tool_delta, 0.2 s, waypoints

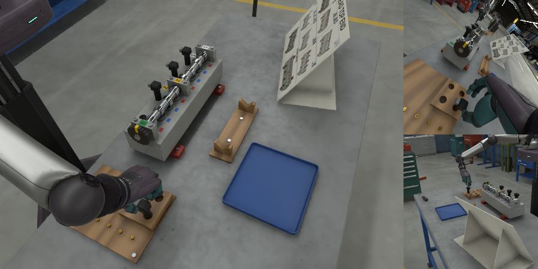R -167 593 317, 0 100 0, 45 0 89, 37, tips 15 21 124, 24 73 126, 6 73 125, -10 40 66, -21 39 60. Base. Camera 1568, -4 76 65, 100 5 0

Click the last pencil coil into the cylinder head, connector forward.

R502500511500500500499t500499500m500500500r500500500l500500500
